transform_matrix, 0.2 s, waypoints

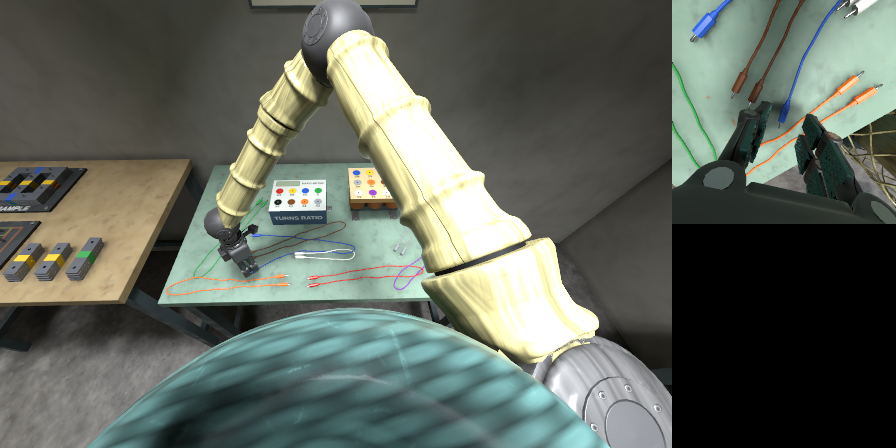R 579 159 65, 0 1 -100, -93 -38 -1, 43. Base. Head -16 53. Camera 121 -19 809, 58 -17 -80, -28 -96 0
matrix: 0.379 -0.926 0.002 0.579 -0.926 -0.379 0.009 0.159 -0.007 -0.006 -1.000 0.065; gripper: 0.043
base: 0.000 0.000 0.000
head: -0.279 0.924

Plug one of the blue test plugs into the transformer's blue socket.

matrix: 0.362 -0.932 -0.001 0.595 -0.932 -0.362 0.029 0.122 -0.027 -0.009 -1.000 0.072; gripper: 0.046
base: 0.000 0.000 0.001
head: -0.278 0.924
